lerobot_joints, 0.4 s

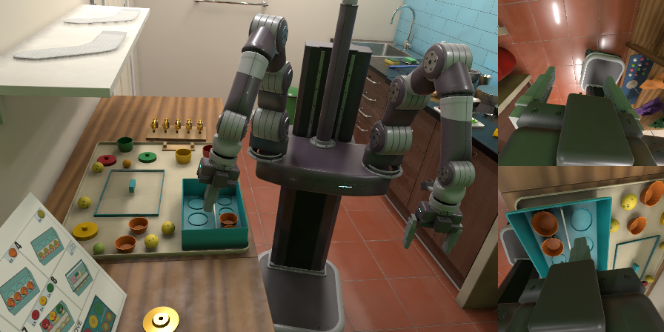R joints 14 6 16 116 -18 32 -19, 398 -313 91, 14 -21 -97, 32 -92 24, 0. L joints 16 10 21 119 0 29 -16, 351 272 26, 0 0 -100, 0 -100 0, 94. Torso joints 593. Base. Camera 1191 -152 681, -86 -7 -50, -13 99 8
{"right_j1.pos": 14.2, "right_j2.pos": 6.2, "right_j3.pos": 16.4, "right_j4.pos": 115.8, "right_j5.pos": -18.3, "right_j6.pos": 32.0, "right_j7.pos": -19.0, "right_grip.pos": 0, "left_j1.pos": 16.0, "left_j2.pos": 10.2, "left_j3.pos": 21.4, "left_j4.pos": 119.5, "left_j5.pos": 0.1, "left_j6.pos": 29.0, "left_j7.pos": -16.1, "left_grip.pos": 100, "t1.pos": 593.2, "forward.pos": 0.0, "left.pos": 0.0, "turn_left.pos": 0.0}

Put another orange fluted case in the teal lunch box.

{"right_j1.pos": 25.9, "right_j2.pos": 20.8, "right_j3.pos": 11.0, "right_j4.pos": 98.8, "right_j5.pos": -7.3, "right_j6.pos": 38.3, "right_j7.pos": -45.6, "right_grip.pos": 5, "left_j1.pos": 16.0, "left_j2.pos": 10.2, "left_j3.pos": 21.3, "left_j4.pos": 119.4, "left_j5.pos": 0.0, "left_j6.pos": 29.1, "left_j7.pos": -16.0, "left_grip.pos": 100, "t1.pos": 593.2, "forward.pos": 0.2, "left.pos": -0.2, "turn_left.pos": 0.0}
